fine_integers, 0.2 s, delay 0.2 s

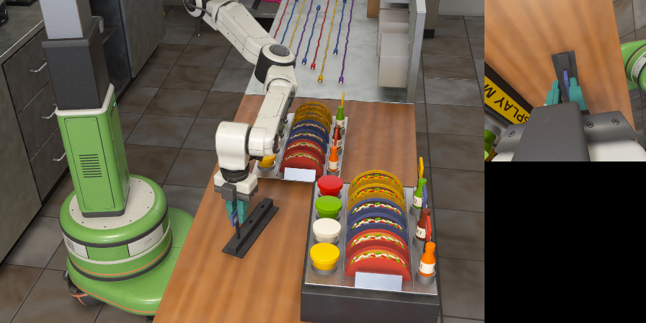R 406 -619 923, 0 0 -100, -88 48 0, 18. Base. Camera 440 -1820 1917, -1 82 -57, 100 -2 -4
40567,-61858,92290,-15992,27009,-1,1845,0,0,0

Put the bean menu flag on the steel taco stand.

40592,-61852,92260,-16012,27027,13,45,10,-7,0
